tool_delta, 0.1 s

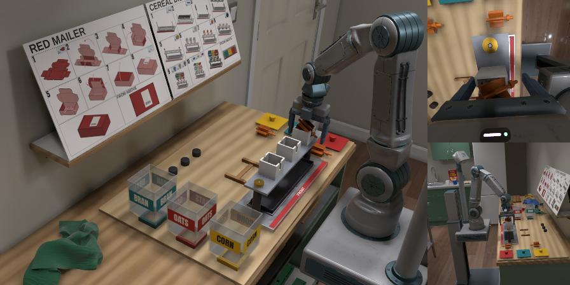R 339 799 1326, 0 100 0, 84 0 -55, 103. Base. Camera 967, 2 54 84, 100 -4 0

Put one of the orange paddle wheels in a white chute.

R500500499501500500500 B500500500
